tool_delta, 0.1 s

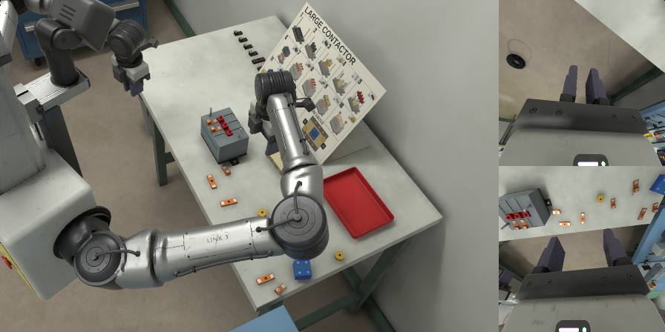R 123 927 761, 0 100 0, 50 0 -86, 65. L -235 1013 990, 0 100 0, 74 0 -67, 18. Base. Camera 1188, 7 81 59, 100 -9 0

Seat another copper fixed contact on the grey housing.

R483551536499499527460 L500500500 B500500500
